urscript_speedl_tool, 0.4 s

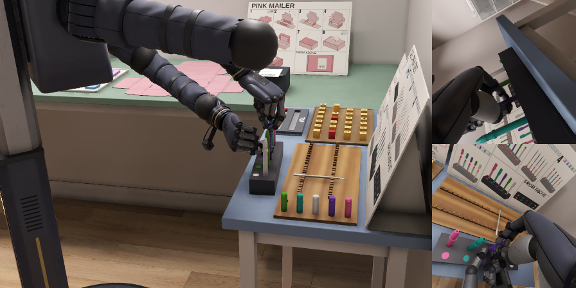R 108 483 1230, 1 100 1, 88 0 -47, 0, tips 16 39 124, 23 53 125, 6 55 125, -11 43 56, -22 42 51. L 104 549 1228, 93 26 -27, 28 -1 96, 0, tips 16 -36 123, 16 -55 125, 7 -45 63, -10 -43 56, -22 -42 51. Base. Camera 615, -2 39 92, 100 5 0

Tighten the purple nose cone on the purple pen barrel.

speedl(in_tool([0.001, 0.000, -0.001, 0.01, -0.01, 0.07]), a=5) # right
rq_move(234) # right
set_thumb([-0.001, -0.026, 0.006]) # right
set_index([0.001, 0.017, 0.003]) # right
set_middle([0.000, 0.022, 0.006]) # right
set_ring([0.000, 0.000, 0.000]) # right
set_little([0.000, 0.000, 0.000]) # right
speedl(in_tool([0.000, 0.000, 0.000, 0.00, 0.00, 0.00]), a=5) # left
rq_move(254) # left
set_thumb([0.000, 0.000, 0.000]) # left
set_index([0.000, 0.000, 0.000]) # left
set_middle([0.000, 0.000, 0.000]) # left
set_ring([0.000, 0.000, 0.000]) # left
set_little([0.000, 0.000, 0.000]) # left
set_base([0.000, 0.000, 0.000])
